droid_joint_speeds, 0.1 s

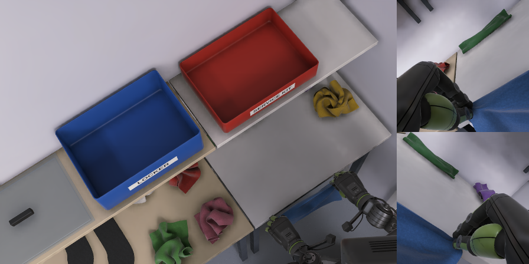R joints -34 20 -10 127 -25 -33 40, 348 -220 39, 44 -1 -90, 90 -1 44, 0, tips 15 42 126, 20 53 126, 2 49 126, -13 47 122, -28 49 109. L joints 31 23 -96 116 -35 -95 93, 348 20 42, 44 1 -90, -90 0 -44, 0, tips 13 -39 125, 19 -51 126, 4 -50 125, -13 -47 122, -28 -49 109. Torso joints 473. Base. Camera 51 321 1932, 36 -13 -92, -55 -83 -10

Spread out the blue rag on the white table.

[0.00, -0.02, -0.01, -0.01, -0.02, 0.01, 0.00, 1.00, 0.000, 0.000, 0.000, 0.000, 0.000, 0.000, 0.000, 0.000, 0.000, 0.000, 0.000, 0.000, 0.000, 0.000, 0.000, 0.01, -0.01, 0.01, -0.01, 0.01, 0.01, 0.00, 1.00, 0.000, 0.000, 0.000, 0.000, 0.000, 0.000, 0.000, 0.000, 0.000, 0.000, 0.000, 0.000, 0.000, 0.000, 0.000, 0.000, 0.000, 0.000, 0.00]
